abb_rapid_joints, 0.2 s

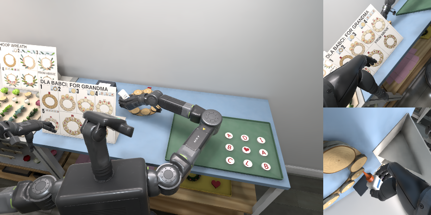R joints 114 47 -93 103 111 -27 -116, 634 -53 83, 87 42 -25, -49 80 -36, 38, tips 15 19 125, 21 72 125, 5 72 125, -12 72 121, -28 69 109. L joints 105 96 -42 130 120 -84 6, 340 309 147, 3 -3 -100, -79 61 -4, 96, tips 15 12 123, 21 -106 124, 4 -106 125, -13 -107 122, -28 -104 102. Torso joints 108. Base. Camera -246 -168 880, 70 -7 -71, -11 -99 -1
T_ROB_R: MoveAbsJ [114.0,47.4,-92.6,103.3,111.1,-26.8,-115.9], vmax, fine, tool0;
T_ROB_R: g_MoveTo 37.6;
T_ROB_R: Set_thumb [15.1,19.2,124.6];
T_ROB_R: Set_index [21.3,71.5,125.0];
T_ROB_R: Set_middle [4.5,72.0,125.3];
T_ROB_R: Set_ring [-12.0,71.5,121.4];
T_ROB_R: Set_little [-27.8,68.8,109.0];
T_ROB_L: MoveAbsJ [105.1,96.2,-41.7,130.0,119.8,-84.2,6.2], vmax, fine, tool0;
T_ROB_L: g_MoveTo 96.0;
T_ROB_L: Set_thumb [15.1,12.0,123.1];
T_ROB_L: Set_index [21.1,-105.7,124.2];
T_ROB_L: Set_middle [4.0,-106.2,125.3];
T_ROB_L: Set_ring [-12.5,-106.9,121.5];
T_ROB_L: Set_little [-28.1,-104.4,102.2];
Set_torso [108.1];
Set_base [0.0,0.0,0.0];

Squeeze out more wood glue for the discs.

T_ROB_R: MoveAbsJ [112.8,49.5,-93.0,105.8,110.0,-25.9,-115.8], vmax, fine, tool0;
T_ROB_R: g_MoveTo 22.8;
T_ROB_R: Set_thumb [13.9,31.2,122.6];
T_ROB_R: Set_index [20.8,65.2,124.5];
T_ROB_R: Set_middle [4.0,68.9,124.6];
T_ROB_R: Set_ring [-12.0,69.0,120.8];
T_ROB_R: Set_little [-27.7,68.7,109.5];
T_ROB_L: MoveAbsJ [105.0,96.1,-41.9,130.0,119.7,-84.2,6.1], vmax, fine, tool0;
